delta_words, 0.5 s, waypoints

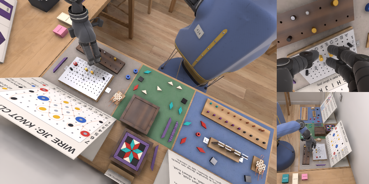R -182 550 355, -1 97 -26, 58 -21 -79, 15, tips 0 -20 177, 15 19 178, -15 17 178. Base. Camera 634, 6 94 34, 100 -6 0

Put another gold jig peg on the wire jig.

R right 18 down 20 away 34 tipaway 1 cw 3 tipright 1t500500500i500500500m500500500
